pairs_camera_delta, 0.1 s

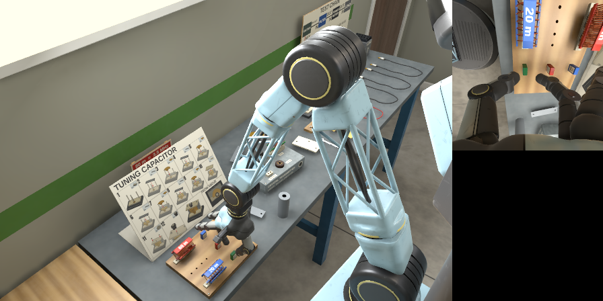R 22 306 1228, -6 73 69, -76 -48 44, 31, tips 0 -28 176, 30 125 157, 0 27 178, -30 125 157. Base. Camera 1095, -3 -78 -63

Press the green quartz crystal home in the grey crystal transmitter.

position x=+1 y=+15 z=+12 rotation rx=+0.0 ry=+0.0 rz=-0.1 grip=-9 thumb thumb_x=+0 thumb_y=+5 thumb_z=+0 index index_x=+0 index_y=+0 index_z=+0 middle middle_x=+0 middle_y=-4 middle_z=+0 ring ring_x=+0 ring_y=+0 ring_z=+0 | base forward=+0 left=+0 turn_left=+0.0
